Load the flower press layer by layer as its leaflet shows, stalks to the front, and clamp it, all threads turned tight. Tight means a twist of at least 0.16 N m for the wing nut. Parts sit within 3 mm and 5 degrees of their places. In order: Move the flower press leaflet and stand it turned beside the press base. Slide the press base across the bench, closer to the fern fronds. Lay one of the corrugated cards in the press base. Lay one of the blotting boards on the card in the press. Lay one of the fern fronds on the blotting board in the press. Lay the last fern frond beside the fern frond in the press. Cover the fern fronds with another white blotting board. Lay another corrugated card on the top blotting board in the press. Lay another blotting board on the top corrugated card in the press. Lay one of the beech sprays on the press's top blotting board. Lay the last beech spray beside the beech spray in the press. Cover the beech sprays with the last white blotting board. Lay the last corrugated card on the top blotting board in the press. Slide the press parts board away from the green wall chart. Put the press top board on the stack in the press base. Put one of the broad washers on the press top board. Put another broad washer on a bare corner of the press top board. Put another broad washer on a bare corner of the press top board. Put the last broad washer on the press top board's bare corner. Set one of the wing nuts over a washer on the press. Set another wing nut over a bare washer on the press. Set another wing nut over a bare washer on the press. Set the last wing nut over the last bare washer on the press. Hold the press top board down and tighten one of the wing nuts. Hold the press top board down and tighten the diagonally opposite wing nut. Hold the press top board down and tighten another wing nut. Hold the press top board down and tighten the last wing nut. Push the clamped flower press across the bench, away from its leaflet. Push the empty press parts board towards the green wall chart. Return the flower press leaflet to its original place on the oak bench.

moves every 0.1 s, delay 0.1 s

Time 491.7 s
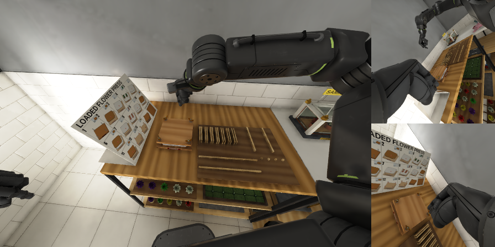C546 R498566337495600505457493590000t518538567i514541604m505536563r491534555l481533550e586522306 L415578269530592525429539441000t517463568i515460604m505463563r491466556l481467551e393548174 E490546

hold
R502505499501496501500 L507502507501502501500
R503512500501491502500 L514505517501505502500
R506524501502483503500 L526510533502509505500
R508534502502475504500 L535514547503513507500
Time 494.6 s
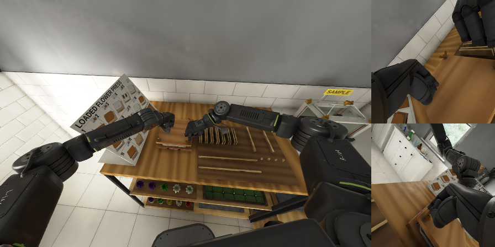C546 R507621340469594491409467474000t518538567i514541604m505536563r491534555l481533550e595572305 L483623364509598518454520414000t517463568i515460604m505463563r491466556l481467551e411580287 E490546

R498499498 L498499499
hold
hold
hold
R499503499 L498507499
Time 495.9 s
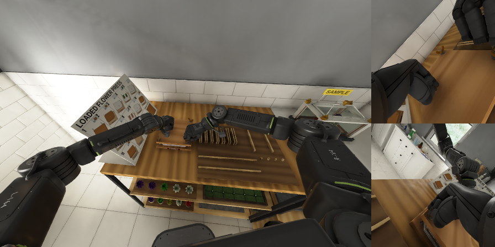C546 R504627341469595491409467473000t518538567i514541604m505536563r491534555l481533550e592574308 L482629366510598519454521414000t517463568i515461604m505463563r491466556l481467551e411583287 E490546

R490500511500499500500 Li499498501
R495500515
R501500518500499500500i499503501
R506500518500499500500
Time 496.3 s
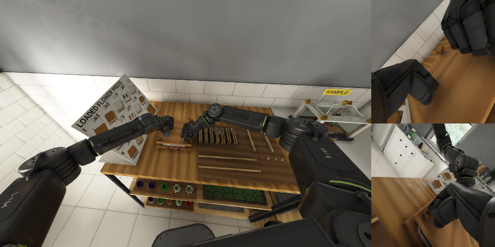C546 R502627345469594491410467472000t518538567i514541605m505536563r491534555l481533550e588575310 L482629366510598519454522414000t517463568i515461604m505463563r491466556l481467551e412583287 E490546

R510500516i500499500
R513500512500499500500i501496499
R514501507i501494498e503496500
R514501501500499499500i501493498
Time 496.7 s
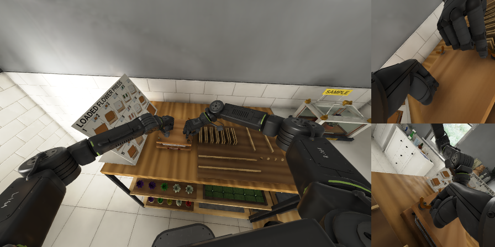C546 R506627349468594490410467471000t518538567i514544606m505536563r491534555l481533550e587575310 L482629366511598519454522414000t517463568i515461604m505463563r491466556l481467551e412583287 E490546

R513501495i501493498
R509500489500498500500 L499516499498499501500
R505501485
R500501483i501495498
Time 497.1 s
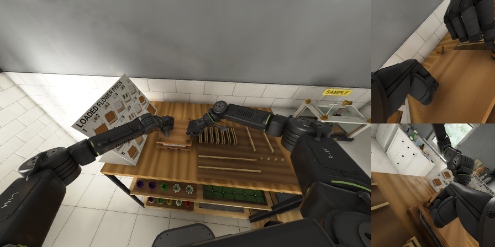C546 R509627346469595490410467470000t518538567i514540605m505536563r491534555l481533550e591574309 L482629366511598519454522414000t517463568i515462604m505463563r491466556l481467551e412584287 E490546

R495501483500499500500
R490500485
R487500489500498500500i500499500
R485500494i500502501 Li499497501
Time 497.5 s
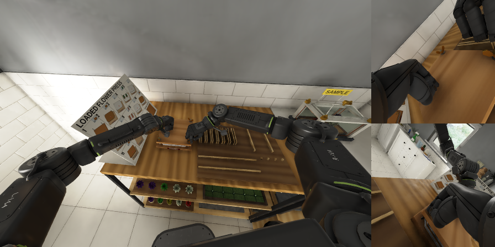C546 R507627341469595490411468468000t518537567i516534602m505536563r491534555l481533550e592575308 L482629366511598519454522414000t517463568i515462604m505463563r491466556l481467551e412584287 E490546

R485500500
R486500506499499500500i499506502
R489500512i499505502 Li499496501
R494500516500499500500i499506502
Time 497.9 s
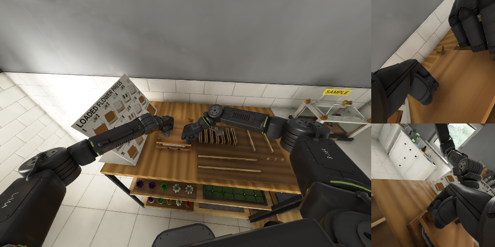C546 R502627342469595489411467467000t518537567i515537603m505536563r491534555l481533550e588575310 L482629366511598519454522414000t517463568i515461604m505463563r491466556l481467551e412584287 E490546

R500500519i499505502
R505501519500499500500
R509501518500499500500i499503501e493497504
R512501514
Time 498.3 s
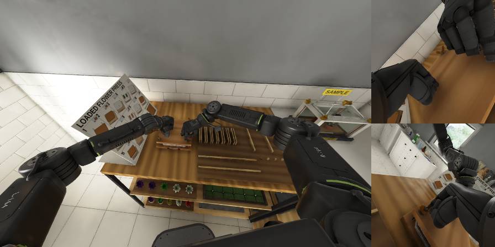C546 R503627348469594488412467466000t518537567i514544606m505536563r491534555l481533550e585576312 L482630366511598519454522414000t517463568i515461604m505463563r491466556l481467551e412584287 E490546

R514500509500499500500
R515501502
R513501496500499500500i500497499 Li499496501
R510501490500498499500i501494498
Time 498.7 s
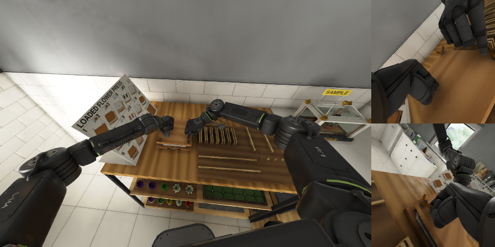C546 R508627349469594488412467465000t518537567i513546606m505536563r491534555l481533550e586575311 L482630366511598519454522414000t517463568i515462604m505463563r491466556l481467551e412584287 E490546

R506501486i501493498
R501501483i501492498
R497501482500499500500i501493498 Li499495501
R492501483i500497499 Li499494501
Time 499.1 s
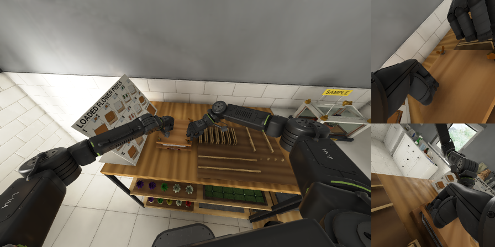C546 R509627344470595488412468464000t518537567i515537603m505536563r491534555l481533550e590575309 L482630366511598519454522414000t517463568i515462604m505463563r491466556l481467551e412584287 E490546

R488501487500498500500 Li499493501
R485501493 Li499493502
R485501498 Li499492502
R487500504499499500500e488500507 Li499492502
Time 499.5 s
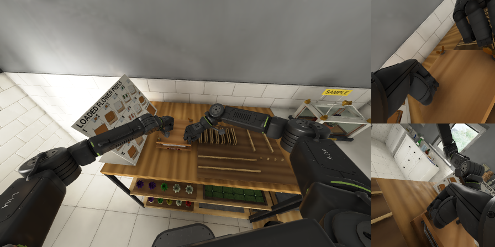C546 R504628340471595488413468462000t518537567i515535603m505536563r491534555l481533550e589576309 L482630366511598519454522414000t517463568i515461604m505463563r491466556l481467551e412584287 E490546

R489500509i499503501e487498508 Li498491502
R493500511500499500500 Li498491502
R497501511i499503501 Li498490502
Li498490502
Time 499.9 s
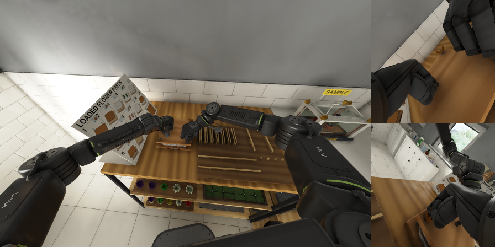C546 R502627343471595487414468461000t518537567i515537604m505536563r491534555l481533550e585575312 L482629366511598519454522414000t517463568i515460604m505463563r491466556l481467551e412584287 E490546

Ri499503501 Li498489502
R500500503i499503501 Li498489502
Ri499504501 Li498488502
Ri499504501 Li498488502
Ri499504501 Li498487502
